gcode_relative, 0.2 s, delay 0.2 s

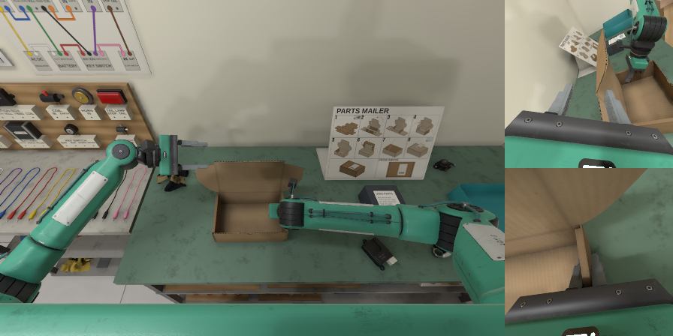R 524 -108 29, 54 0 -84, 0 -100 0, 9. L 573 149 266, 24 -94 -26, -77 -2 -64, 55. Base. Head 0 50. Camera 129 1 738, 64 0 -77, 0 -100 0

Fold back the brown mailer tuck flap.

T1 G91 G1 X4.9 Y-5.3 Z1.9 A0.2 B0.8 C0.4 S5.2
T2 G91 G1 X-0.6 Y0.4 Z0.4
